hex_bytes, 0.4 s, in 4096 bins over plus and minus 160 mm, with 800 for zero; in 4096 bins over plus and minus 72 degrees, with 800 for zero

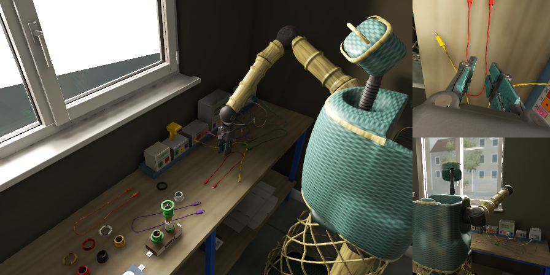R 109 1042 1296, -3 100 -3, -71 0 71, 30. Camera 1162, 0 59 81, 100 -1 0

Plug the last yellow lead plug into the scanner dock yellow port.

81547C8F082D8164D2BB9
